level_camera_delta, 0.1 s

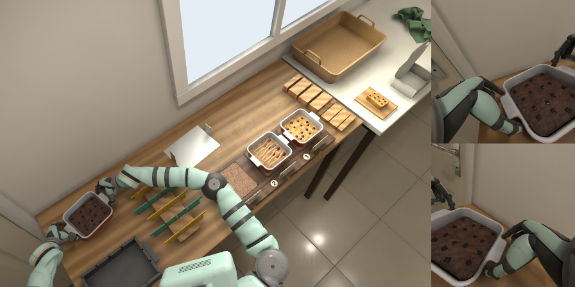R -422 1166 498, -28 89 -35, -79 0 62, 44, tips 12 1 105, 13 78 106, 5 37 62. L -525 1166 369, 28 89 35, 78 0 -62, 44, tips 13 -1 105, 13 -78 105, 5 -36 62. Base. Camera 1217, 0 85 53, 100 0 0

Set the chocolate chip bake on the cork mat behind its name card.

R500500500t500501500i500499500m500500500 L501500500t500499500i500501500m500500499 B500500500
